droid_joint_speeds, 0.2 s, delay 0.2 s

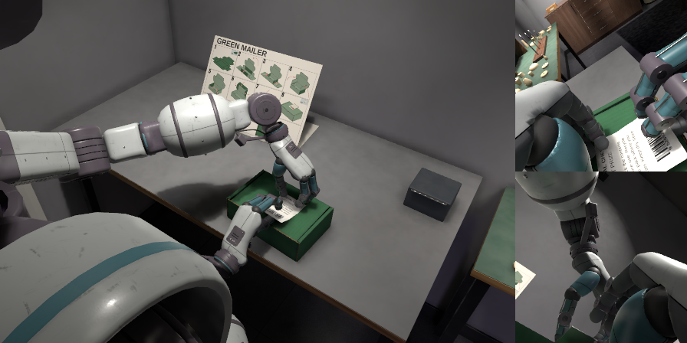R joints 10 11 -46 100 79 54 -80, 600 33 113, 93 -9 -35, 34 -4 94, 24, tips 20 34 154, 34 78 155, 9 78 155. L joints 55 26 -51 80 78 -74 -52, 694 28 98, 0 1 -100, -3 100 1, 30, tips 19 -32 153, 29 -84 155, 6 -83 155. Torso joints 562. Base. Camera -34 -365 900, 62 43 -66, 58 -81 2

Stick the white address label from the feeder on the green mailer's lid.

[0.01, -0.01, 0.00, -0.01, 0.01, -0.01, -0.01, 0.82, 0.001, 0.017, -0.003, 0.000, 0.000, 0.000, 0.000, 0.000, 0.000, 0.00, -0.01, 0.00, -0.02, 0.01, 0.00, -0.01, 0.77, 0.000, 0.000, 0.000, 0.002, 0.007, -0.001, 0.000, 0.007, -0.006, 0.001, 0.000, 0.000, 0.00]
